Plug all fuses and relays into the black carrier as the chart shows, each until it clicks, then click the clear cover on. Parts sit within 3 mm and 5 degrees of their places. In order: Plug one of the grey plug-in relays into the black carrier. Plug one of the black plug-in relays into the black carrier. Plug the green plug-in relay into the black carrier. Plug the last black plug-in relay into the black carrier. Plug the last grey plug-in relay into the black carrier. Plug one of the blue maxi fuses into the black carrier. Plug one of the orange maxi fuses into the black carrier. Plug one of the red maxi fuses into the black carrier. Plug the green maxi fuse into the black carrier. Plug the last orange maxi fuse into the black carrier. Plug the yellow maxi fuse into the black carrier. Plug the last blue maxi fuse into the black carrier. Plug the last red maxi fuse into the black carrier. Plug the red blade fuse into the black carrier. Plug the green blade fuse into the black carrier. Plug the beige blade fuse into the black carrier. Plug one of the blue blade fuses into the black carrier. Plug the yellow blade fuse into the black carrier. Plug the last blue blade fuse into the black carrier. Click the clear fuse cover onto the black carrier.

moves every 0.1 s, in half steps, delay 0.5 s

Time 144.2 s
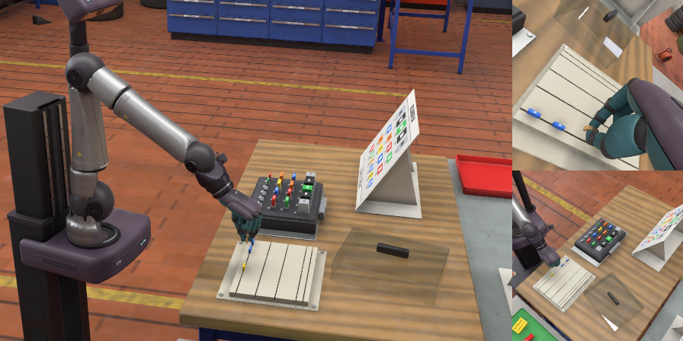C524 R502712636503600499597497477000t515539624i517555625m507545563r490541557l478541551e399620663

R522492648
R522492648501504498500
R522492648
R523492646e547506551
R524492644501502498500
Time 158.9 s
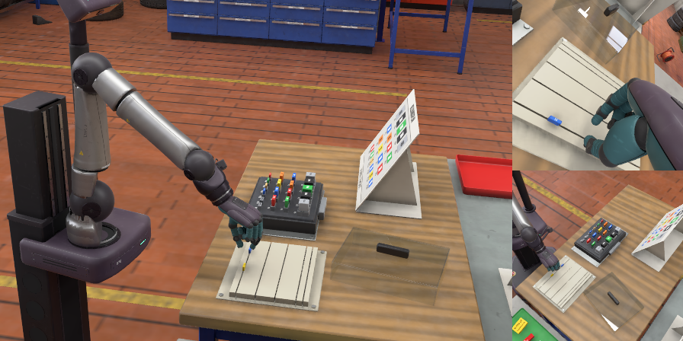C524 R500718622502600500598498478007t515531624i516562625m506543574r490540566l479539560e409620663

hold
hold
hold
hold
R499500502i499500500
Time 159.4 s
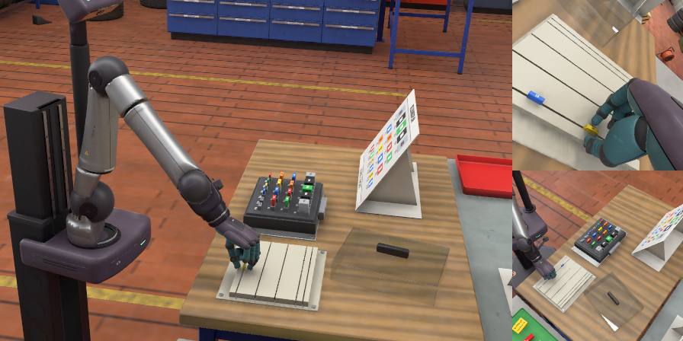C524 R500725617503600499598497479007t515531624i516562625m506543574r490540566l479539560e414621663

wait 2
R499498502t500503500i501496500
hold
Ri501496500
Rt500503500i500496500
Ri500496500
Rt500498500i500496500
Ri501495500
Rt500498500i501496500
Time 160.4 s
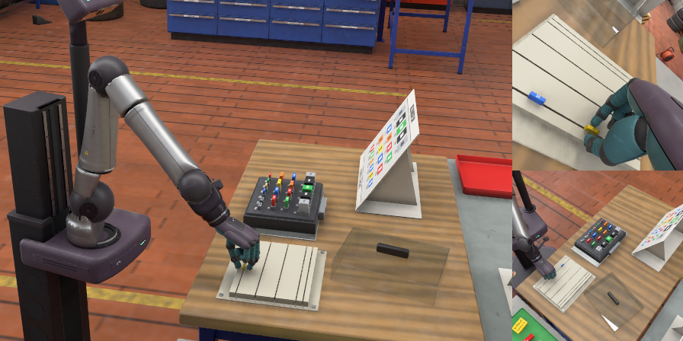C524 R500725617503600499598497479003t515534624i516559625m506543574r490540566l479539560e414621663

Rt500504500i500498499
Rt501509498i501494497m500500498r500500498l500501498
Rt501511497i501492496m500500497r500500497l501500497
Rt501507498i501495498m500500497l501500497
R497490501t500506499i501493498m500500497r500500497l500500497
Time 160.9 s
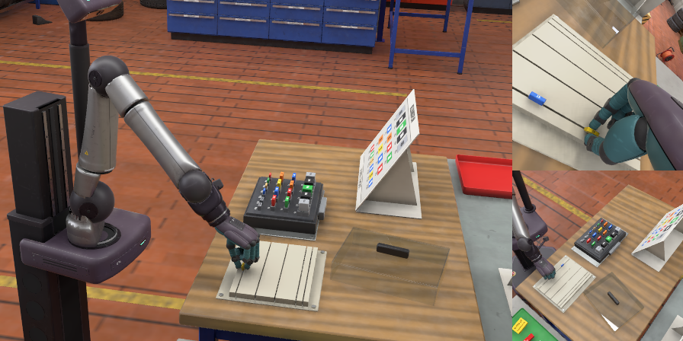C524 R500725617503600499598497478001t515533624i517554626m506543574r490540566l479539560e414621663

R496470502t500507498i501492497m500500497r500500497l500500497
R501450519i501491497m500500497r500500497
R504436544t501508498i502490497m500500497r500500497l501501498
R511438576501502498500
R515452604m500500497r500501497l500501498
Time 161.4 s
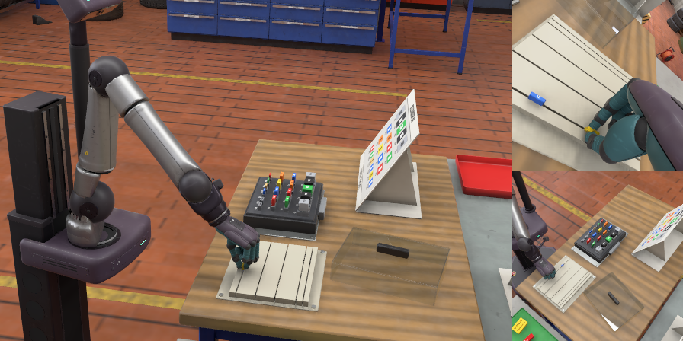C524 R500725617503600499598497478000t515536624i517553625m506543571r490540563l479539557e414621663

R520468623500504500500
R520478635500504500500i501491496m500500497l500501498
R523484639
R522486640501504498500m500501498r499501499l500501499
R521488642501506498500
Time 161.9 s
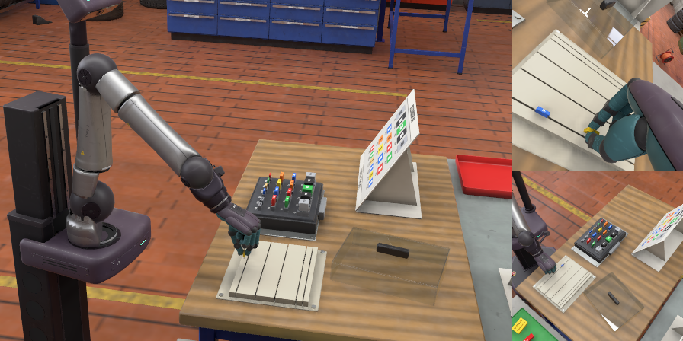C524 R501716625503600499598497478000t515536624i517552625m507543567r490540559l479540553e403620663

R521488642
R521488642m500501500r500502499
R522488640500504500500
R522490640500504500500
R521490638500504500500
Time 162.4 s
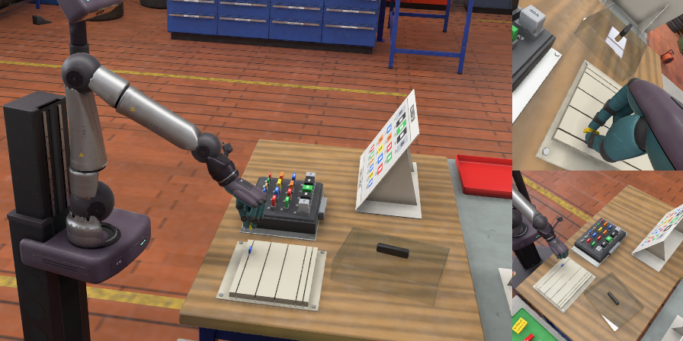C524 R505712651503600499597497476000t515536624i517552625m507544563r490541557l479541551e398620662

R518498620501504498500
R511510588
R505516554
hold
R500506512
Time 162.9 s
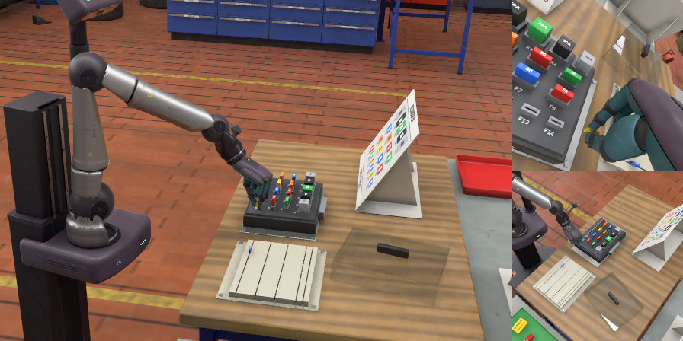C524 R510710679503600499596497474000t515536624i517552625m507545563r490543556l478542551e404620666

hold
hold
hold
hold
hold
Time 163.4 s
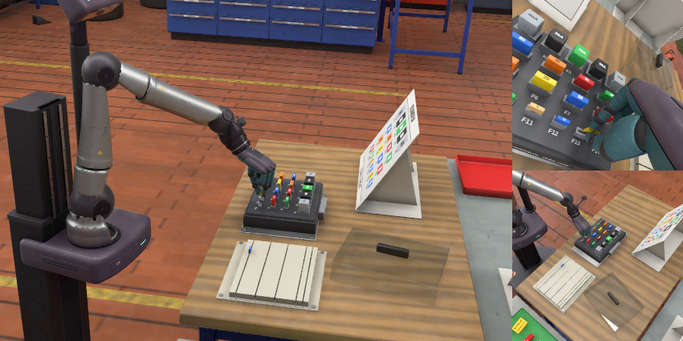C524 R512712694503600499596497472000t515536624i517552625m507545563r490543556l478542551e409621671

hold
R498498496t502508498
hold
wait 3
R502502497500500504500
R505504496502500508500
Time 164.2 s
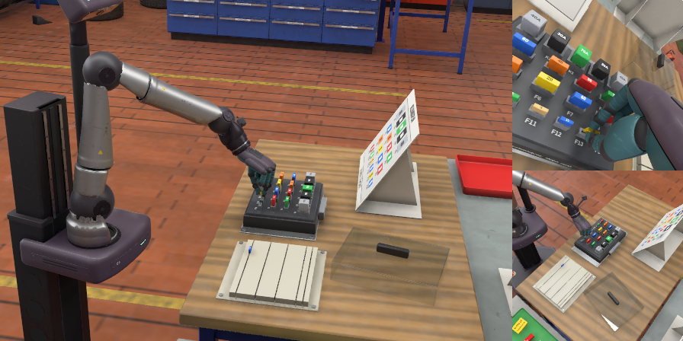C524 R512712694503600499596496472000t515536624i517552625m507545563r490543556l478542551e409621671

R506506497502500508500
R501508498
R498508499
R497508498
R497508498
R498508499
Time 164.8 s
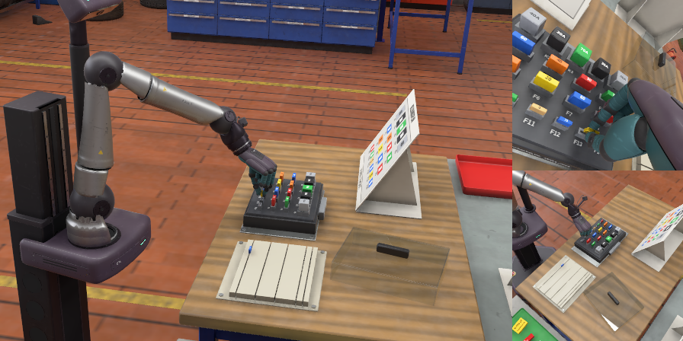C524 R513712694500600500596500472000t515536624i517552625m507545563r490543556l478542551e411621671

hold
hold
hold
R496504500t503511496i502489496
R494504499t504520492i504481491m500499501r500499501l500500501
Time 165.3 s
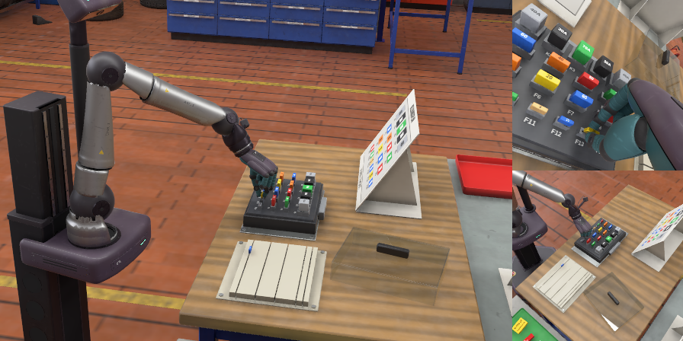C524 R513714694500600500596500472000t515536624i517552625m507545563r490543556l478542551e411621672

Rt504526489i505475487
Rt504525489i505475486
Rt504525489i505474486m500501499r500501499l500500499
hold
hold
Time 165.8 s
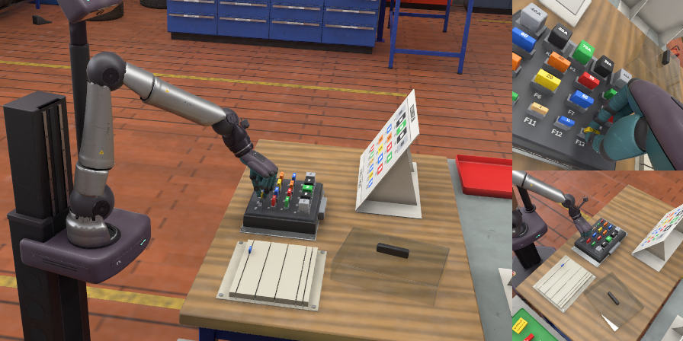C524 R513714694500600500596500472000t516537624i517552625m507545563r490543556l478542551e411621672

hold
hold
hold
R496508500
R494516499
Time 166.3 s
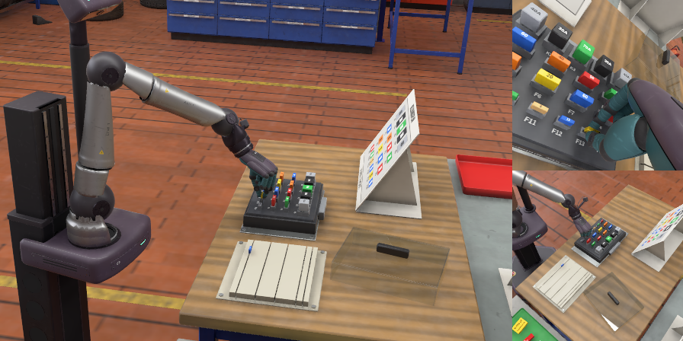C524 R513714694500600500596500472000t515538624i517551625m507545563r490543556l478542551e411621672

R494524499
R494524499
R495520497
R497512498
R497504498
hold
R497504498
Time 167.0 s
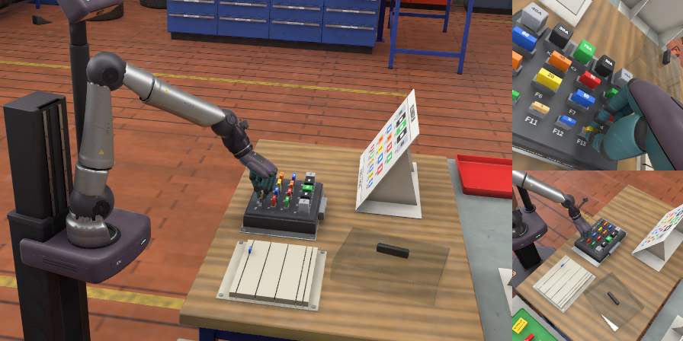C524 R513715694500600500596500472000t516538624i517552625m507545563r490543556l478542551e412621672

hold
R497504498
hold
hold
R497502498t502513495i502486494
R497496498t500501500i500499500
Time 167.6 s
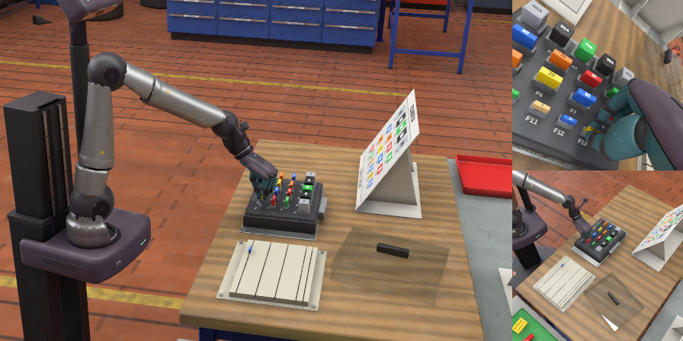C524 R513715694500600500596500472000t515538624i517551625m507545563r490543556l478542551e412621672

R497482498t500498500i500502500
R496468495t500496500i500504500
R494458478t500494500i499508499m500500502r500499502l500499501
R490460457499498497500t500494500i499509499m500498507r500500504l501498505
R485478426499496497500t500498500i499506500m500499504r500499504l501499504
R482498401m500499506r500497504l501498504
R478516380499496497500m500500505r500497504l501499504
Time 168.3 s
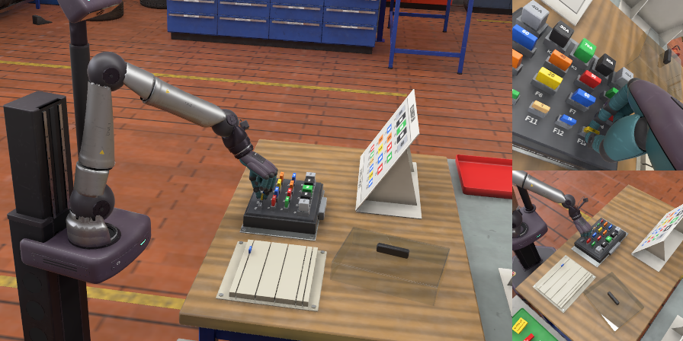C524 R513713694499600500596501472000t515535624i517554625m507545563r490543556l478542551e411621672

R478524371499496497500r500499504l500499504
R476526367499496497500r500501503
R476526367499496497500m499500502r500500502
R476526367499496497500r500500502
R476526367499496497500m500500501l501500501
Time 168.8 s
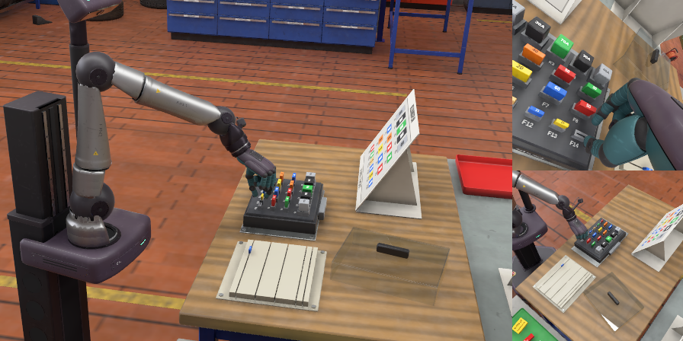C524 R510710680501600500597499474007t515531624i516562625m507544571r490540562l479539556e405620666

R477534373499496497500
R479542386499496497500
R483548414
R490548443
R492534470
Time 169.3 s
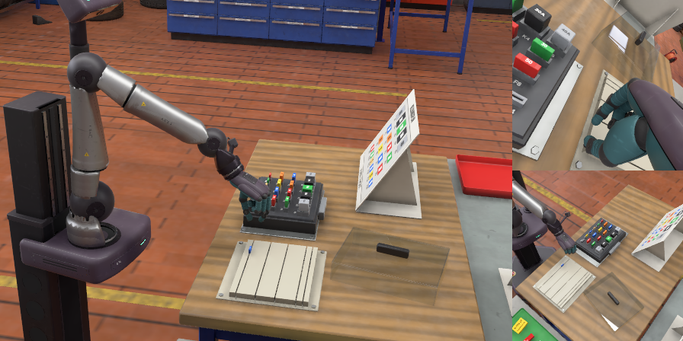C524 R506715654502600500597498477007t515531624i516562625m506544574r490540566l478539559e401620663

hold
hold
hold
hold
R498500499
